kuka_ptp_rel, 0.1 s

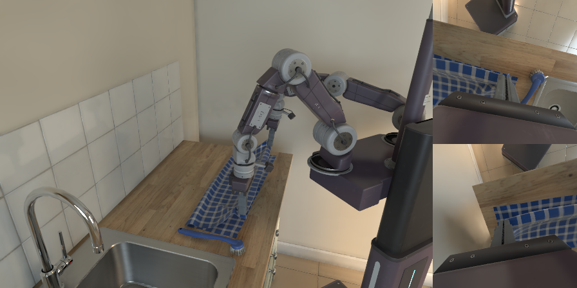R joints -31 66 49 -2 59 -14, 536 85 85, 11 3 -99, -71 70 -6, 2. L joints 76 30 126 0 24 -31, 138 482 85, 0 0 -100, -70 71 0, 3. Torso joints 776. Camera -604 945 744, 81 -40 -43, -45 -89 -1

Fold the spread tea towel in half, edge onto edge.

R: PTP_REL {A1 -0.04, A2 0.09, A3 -0.42, A4 0.00, A5 0.33, A6 0.03}
R: GRIP(1.2)
L: PTP_REL {A1 -0.06, A2 -0.11, A3 -0.12, A4 -0.01, A5 0.23, A6 0.07}
L: GRIP(4.0)
